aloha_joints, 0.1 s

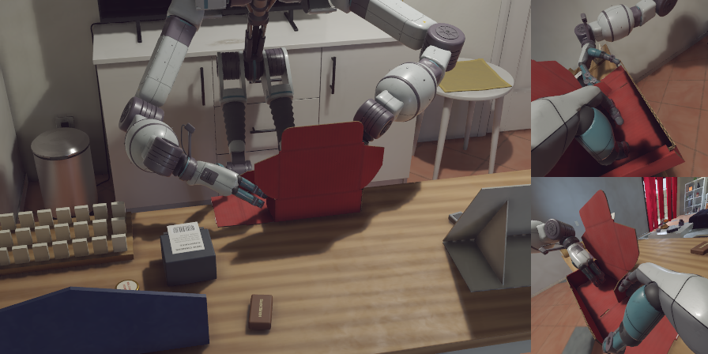R joints 63 30 -15 82 88 -83 -3, 755 -175 836, -42 62 -67, 82 57 1, 99, tips 21 -2 153, 30 117 155, 5 117 155. L joints 103 38 -84 88 99 -53 -46, 775 50 803, 8 0 -100, -7 100 -1, 38, tips 22 -28 152, 30 -85 154, 6 -87 154. Torso joints 391. Base. Camera 2344 -412 1902, -83 15 -54, 18 98 0
[1.795, 0.667, -1.468, 1.535, 1.728, -0.920, -0.809, 0.32, 0.022, -0.028, 0.152, 0.030, -0.085, 0.154, 0.006, -0.087, 0.154, 1.103, 0.517, -0.263, 1.432, 1.542, -1.456, -0.049, 0.83, 0.021, -0.002, 0.153, 0.030, 0.117, 0.155, 0.005, 0.117, 0.155, 0.391, 0.000, 0.000, 0.000]

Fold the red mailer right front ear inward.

[1.775, 0.666, -1.461, 1.523, 1.742, -0.903, -0.839, 0.32, 0.022, -0.029, 0.153, 0.030, -0.087, 0.154, 0.005, -0.087, 0.154, 1.027, 0.546, -0.243, 1.538, 1.518, -1.379, 0.037, 0.83, 0.021, -0.002, 0.153, 0.030, 0.117, 0.155, 0.006, 0.117, 0.155, 0.390, 0.000, 0.000, 0.000]
